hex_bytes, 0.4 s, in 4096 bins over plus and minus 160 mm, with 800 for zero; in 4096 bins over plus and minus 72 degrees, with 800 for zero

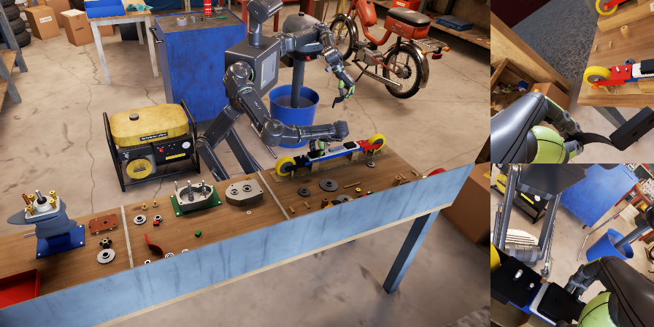R 354 994 1298, -2 100 2, -39 -2 92, 36, tips 15 20 124, 24 71 125, 7 71 125, -10 43 56, -22 42 51. L 530 866 1611, 0 100 -1, -88 0 48, 0, tips 15 -42 125, 24 -53 126, 7 -54 125, -10 -43 56, -22 -41 51. Base. Camera 1089, 1 64 77, 100 -1 0

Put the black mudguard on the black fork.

7FA7FD888800800800C7280D8147F27FE7ED7F08077EF7FE8017FF7F18008008008008047FE800800800FFF800800800800800800800800800800800800800800800800800800
